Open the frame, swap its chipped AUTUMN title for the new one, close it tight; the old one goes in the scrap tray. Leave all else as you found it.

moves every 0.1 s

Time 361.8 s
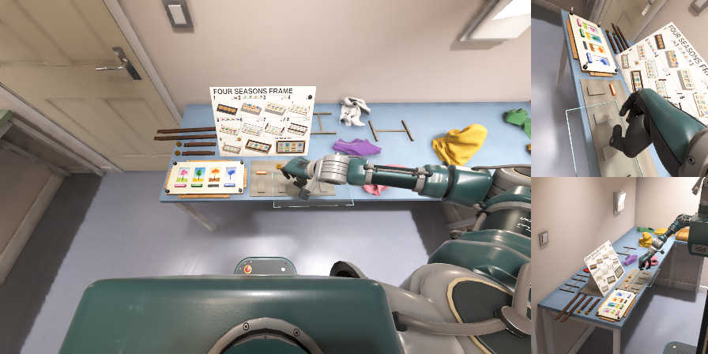C562 R524651328500600500429500570008t518530607i518564608m507543574r490540566l478539560e610570279 E500562

hold
hold
hold
hold
Rt500500501i500501502m500500501
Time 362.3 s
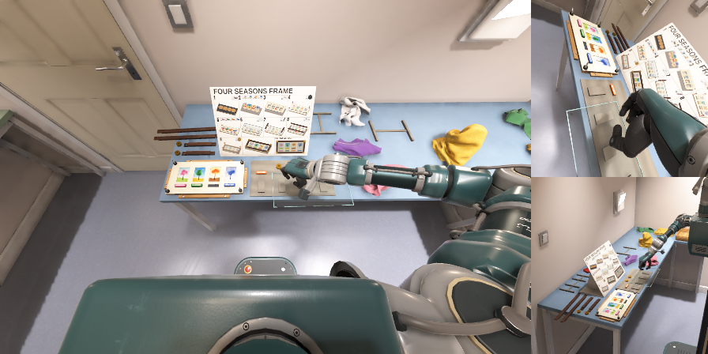C562 R524651328500600500429500570008t518530607i518564608m507543574r490540566l478539560e610570280 E500562

Rt500493509i499509511m499501512
Rt501478517i501524517m498513534
Rt499467515i504535513m499544547
Rt500467507i504529505m501558537
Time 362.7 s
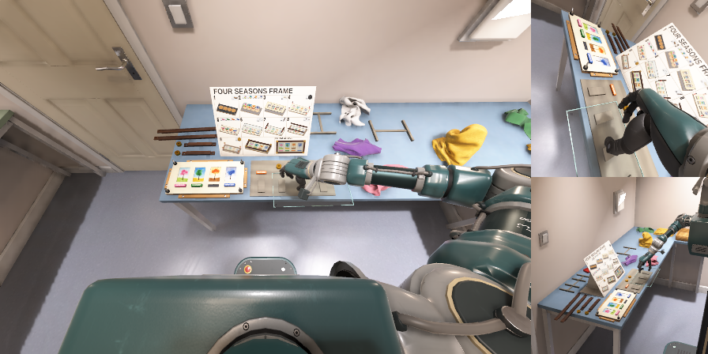C562 R524651328500600500429500570063t518503624i519595626m505568618r490540566l478539560e610570280 E500562

Rt498479500i505514500m502547517
Rt498490499i504506499m501526502
Rt498496499
hold
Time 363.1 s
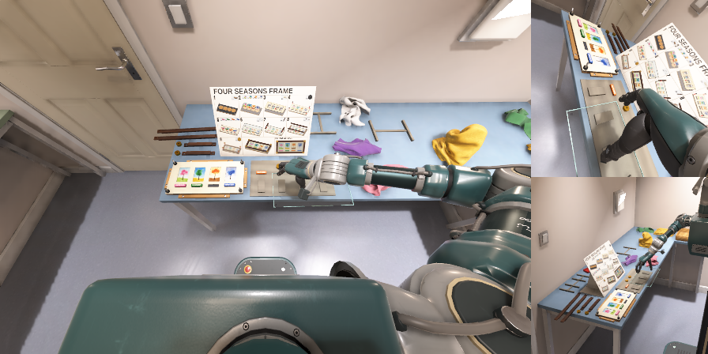C562 R524651328500600500429500570096t516488623i524605624m506606625r490540566l478539560e610570280 E500562

hold
R492502504500505500500t499510501i500495501m500494500
R484505510500512500500t499516502i500489501m500489500
R472510518500520500500t500516501i500488500m500488500
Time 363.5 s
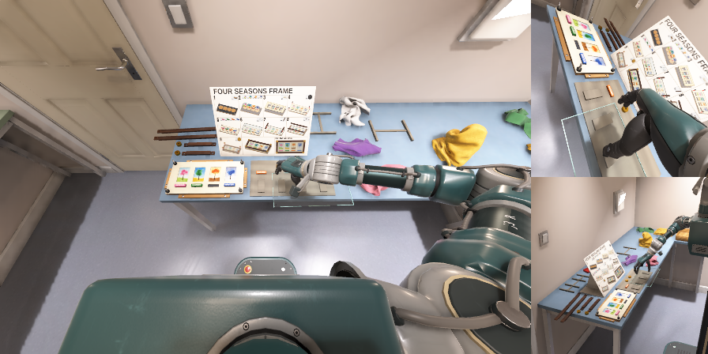C562 R519652332500600500438500578083t515499624i524597626m506598625r490540566l478539560e607573282 E500562

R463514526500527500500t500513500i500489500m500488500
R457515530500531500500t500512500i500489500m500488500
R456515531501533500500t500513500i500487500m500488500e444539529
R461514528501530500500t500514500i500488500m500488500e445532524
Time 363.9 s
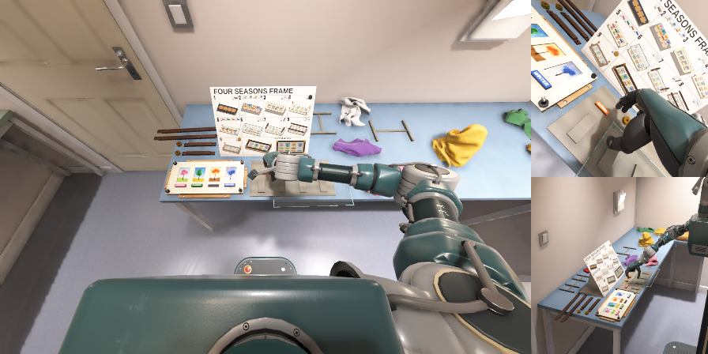C562 R502659344500600499479501598052t515515624i524582625m506583625r490540566l478539560e588591294 E500562

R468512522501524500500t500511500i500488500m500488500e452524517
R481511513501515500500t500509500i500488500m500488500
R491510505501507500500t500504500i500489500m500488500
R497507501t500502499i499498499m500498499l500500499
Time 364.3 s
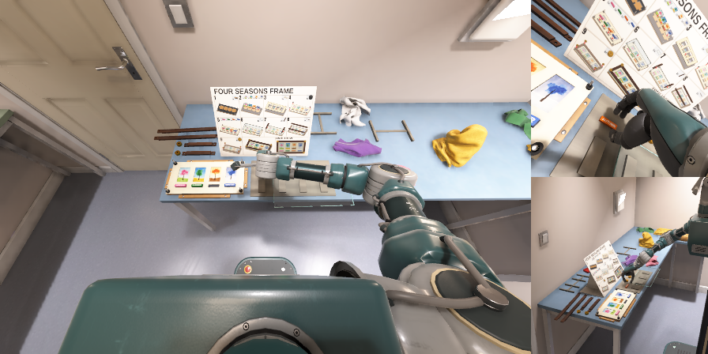C562 R495664349500600500498500600028t515525624i524568625m506569625r490540566l478539560e574598298 E500562

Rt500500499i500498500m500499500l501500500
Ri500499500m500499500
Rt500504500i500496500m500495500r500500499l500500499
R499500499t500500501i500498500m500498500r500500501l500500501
